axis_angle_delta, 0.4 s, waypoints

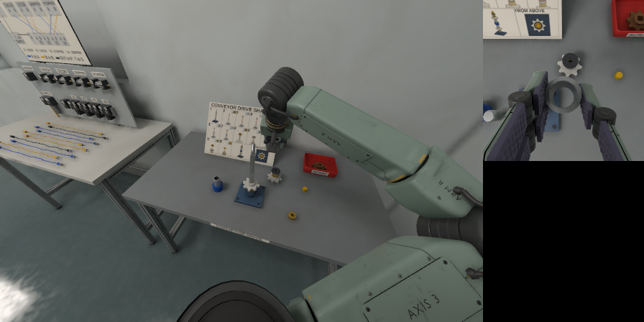R 696 -156 295, 51 -20 -84, -37 -93 0, 31. Base. Camera 241 -6 604, 76 -5 -65, -7 -100 0

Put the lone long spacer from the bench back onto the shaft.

position: 0.7 6.2 3.5; rotation: -0.19 0.78 -0.60 0.3; gripper: 2.3
base: 0.0 0.0 0.0
